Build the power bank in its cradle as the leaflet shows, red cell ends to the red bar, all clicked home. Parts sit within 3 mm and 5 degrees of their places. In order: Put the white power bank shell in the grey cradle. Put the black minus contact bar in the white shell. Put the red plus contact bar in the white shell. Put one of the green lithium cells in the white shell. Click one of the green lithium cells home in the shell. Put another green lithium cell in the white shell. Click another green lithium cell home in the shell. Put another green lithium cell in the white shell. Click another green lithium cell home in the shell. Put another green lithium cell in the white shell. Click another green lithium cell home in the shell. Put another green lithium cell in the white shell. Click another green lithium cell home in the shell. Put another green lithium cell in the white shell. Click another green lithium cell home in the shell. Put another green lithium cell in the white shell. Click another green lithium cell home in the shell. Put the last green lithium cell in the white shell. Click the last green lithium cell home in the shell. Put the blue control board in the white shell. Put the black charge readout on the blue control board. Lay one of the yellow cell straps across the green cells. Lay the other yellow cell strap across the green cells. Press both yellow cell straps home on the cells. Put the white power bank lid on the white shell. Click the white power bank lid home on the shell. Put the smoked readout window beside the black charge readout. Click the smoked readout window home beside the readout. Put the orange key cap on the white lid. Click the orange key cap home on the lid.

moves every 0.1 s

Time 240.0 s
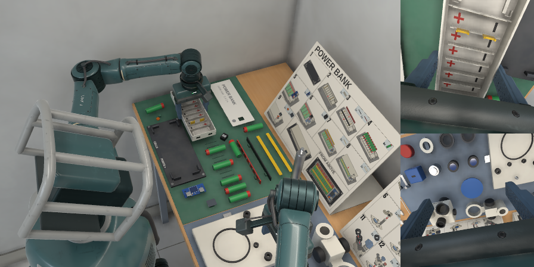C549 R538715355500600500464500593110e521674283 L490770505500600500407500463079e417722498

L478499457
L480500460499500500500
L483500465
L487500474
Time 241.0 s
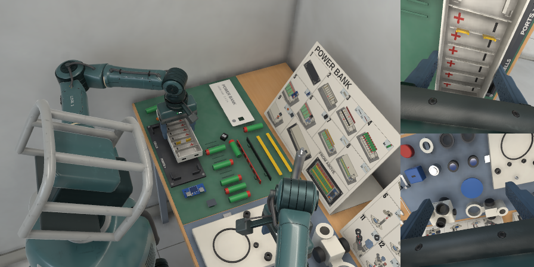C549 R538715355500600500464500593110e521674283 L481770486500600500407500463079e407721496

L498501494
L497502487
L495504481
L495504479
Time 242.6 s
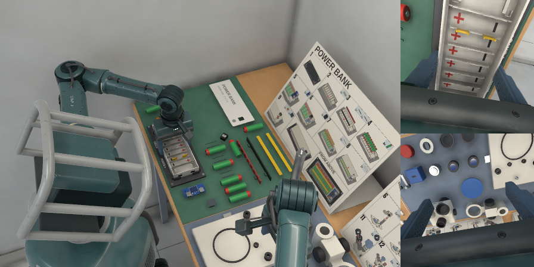C549 R538715355500600500464500593110e521674283 L478776475499600500407500463079e406721496

hold
hold
L501505500
L501501500
L501500500
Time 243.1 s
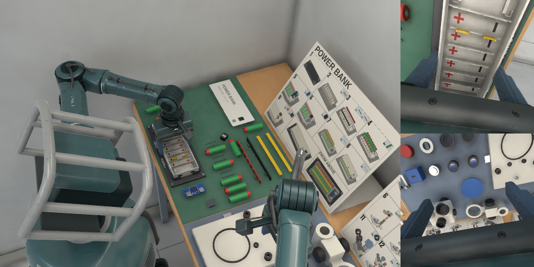C549 R538715355500600500464500593110e521674283 L478776475499600500407499463079e406721496

L502500500500500499513
hold
L501500500
hold
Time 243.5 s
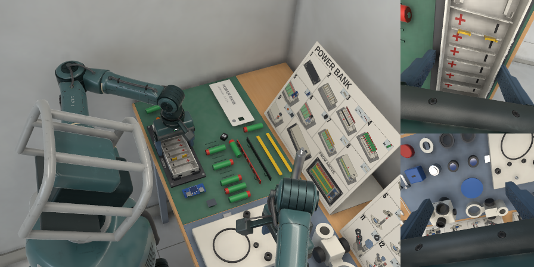C549 R538715355500600500464500593110e521674283 L478776475500600500407500463092e406721496

L499498500
L500491500
L502484500
L508484501
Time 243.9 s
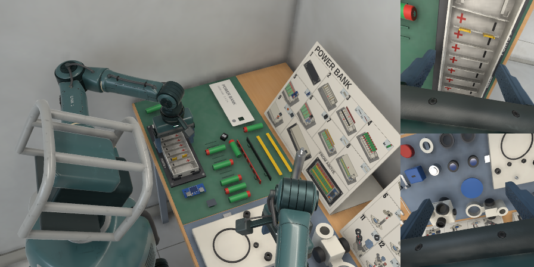C549 R538715355500600500464500593110e521674283 L479772475500600500407500463092e406721496

L516488502500499500460
Re500500500 L529493503500500500460e531501506
L541496504500500500460
L549498506500500500462
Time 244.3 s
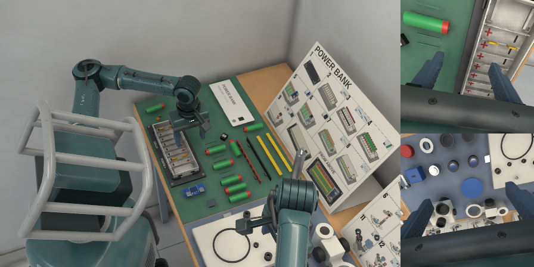C549 R538715355500600500464500593110e521674283 L493768477500600500407500463064e418721498

L551501506
L552501506
L552501505
L553501505
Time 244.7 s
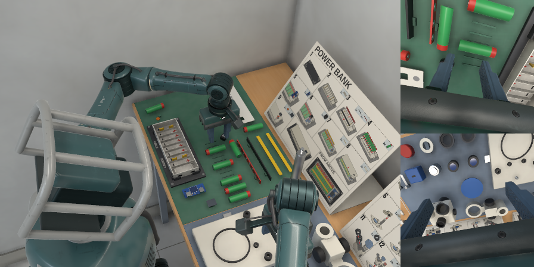C549 R538715355500600500464500593110e521674283 L515769479500600499407499463040e440724497

L552501506
L547501506e543497486
L541500505
L531500503
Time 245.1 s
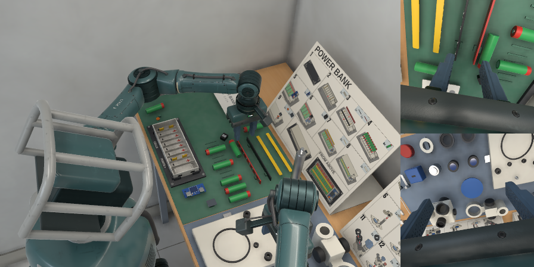C549 R538715355500600500464500593110e521674283 L534769481500600499407499463040e458723492

L520501502
L510500502
hold
hold
hold
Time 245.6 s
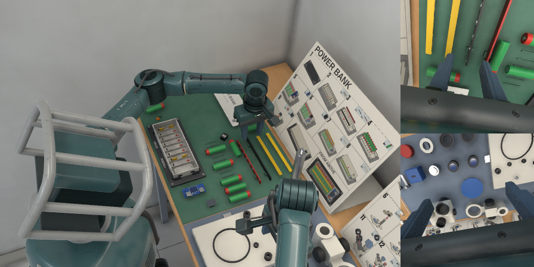C549 R538715355500600500464500593110e521674283 L538769482500600499407500463040e463723489

hold
L504503490500500500478
L508506478
L511509468501501500500
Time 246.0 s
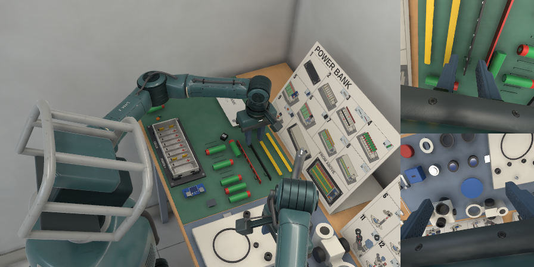C549 R538715355500600500464500593110e521674283 L540770476500600500407500463024e465724488

L511512466
L508513475
L505512486
L502508494
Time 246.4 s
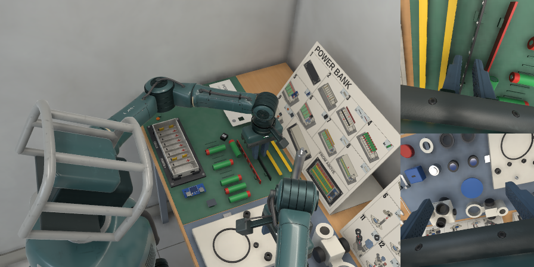C549 R538715355500600500464500593110e521674283 L543776467500600500407500463018e470727485

L500505498
hold
hold
L500499500499500500482
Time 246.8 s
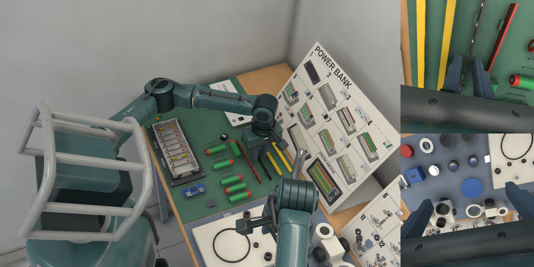C549 R538715355500600500464500593110e521674283 L543776467500600500407500463017e470727485

hold
hold
hold
L500499500
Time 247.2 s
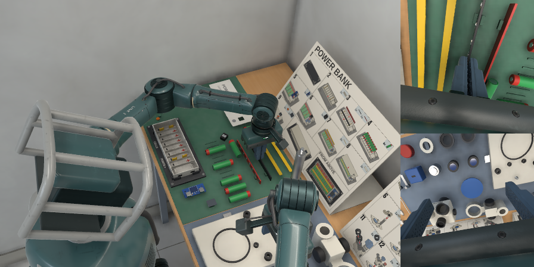C549 R538715355500600500464500593110e521674283 L543776467500600500407500463003e470727485

L500492500
L498483501e499488502
L487478502e489488508
L474479504
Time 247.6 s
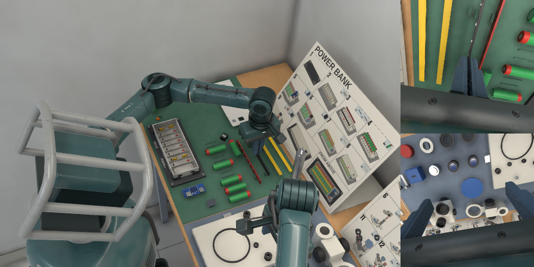C549 R538715355500600500464500593110e521674283 L539769467501600500407501463003e468724486

L461485506
L453491506500500501500
L449495507
L448497507
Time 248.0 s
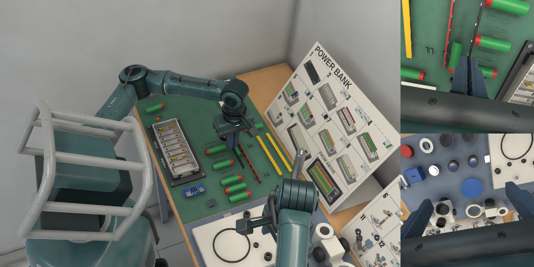C549 R538715355500600500464500593110e521673283 L519765470501600500407501464003e452723494

L447499507
L447500507
L448500507
L448501507
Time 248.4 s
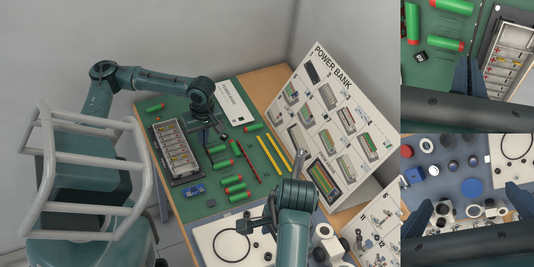C549 R538715355500600500464500593110e521673283 L497765473501600500407501463003e430723499

L448502507
L448502507
L453502507
L460502506
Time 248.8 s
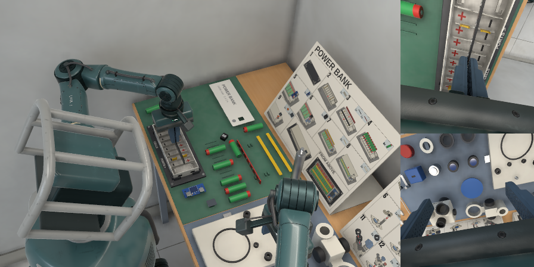C549 R538715355500600500464500593110e521673283 L476766476500600500407500463003e407720496

L470501504
L481500503
L490500502
hold
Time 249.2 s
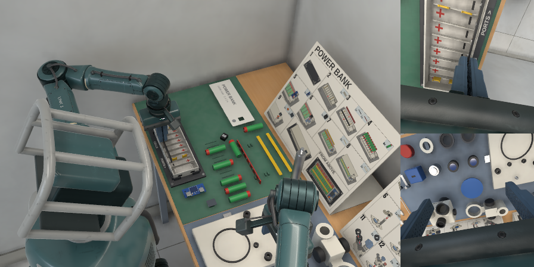C549 R538715355500600500464500593110e521673283 L469766477500600500407500463003e396718493

L500500500500499500500
hold
hold
L500504500e500503501
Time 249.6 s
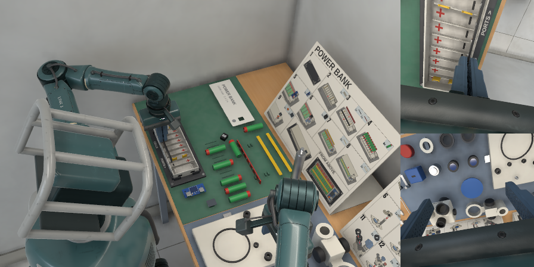C549 R538715355500600500464500593110e521673283 L469766477500600500407500463003e396718493

L499507500e500504500
L499507500500501500500
L499506500
L498505501
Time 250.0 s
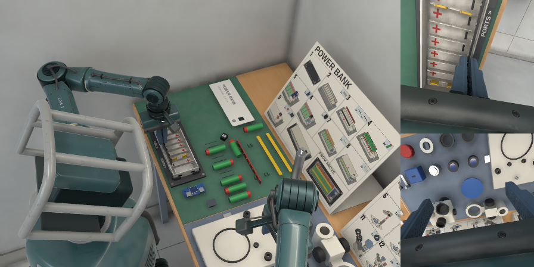C549 R538715355500600500464500593110e521674283 L469769477500600500407500463003e395719492

L496504502
L497503501
L499504501
L500505501
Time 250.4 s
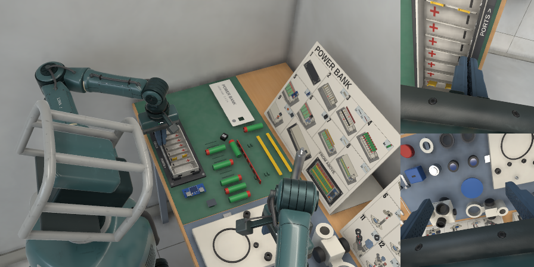C549 R538715355500600500464500593110e521674283 L468771477500600500407500463003e394718492

L500504501
L500503501
L500502501500500500511
hold
